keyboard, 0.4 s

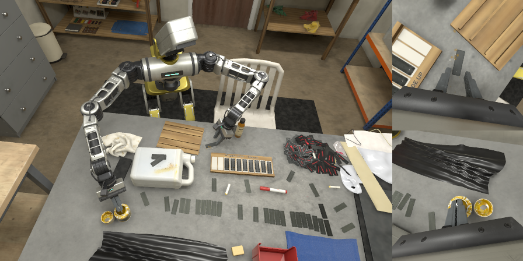R -287 1051 338, 28 79 -54, -89 0 -46, 1. L 166 1103 744, -32 94 -10, -30 0 95, 33. Base. Camera 1848, 4 81 59, 100 -4 0

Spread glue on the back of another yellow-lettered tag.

R> r2 x1
